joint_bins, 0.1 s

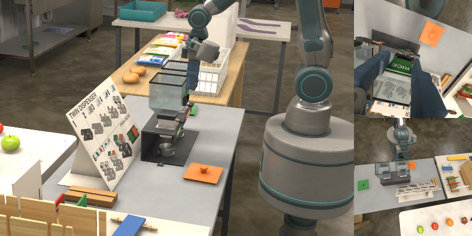R joints -10 7 124 0 45 -1, 444 74 304, 7 1 -100, -19 98 0, 53. Torso joints 203. Base. Camera -145 1697 888, 34 -86 -38, -92 -38 4

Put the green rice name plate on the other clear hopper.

128 129 127 128 128 128 122 128 128 128 128
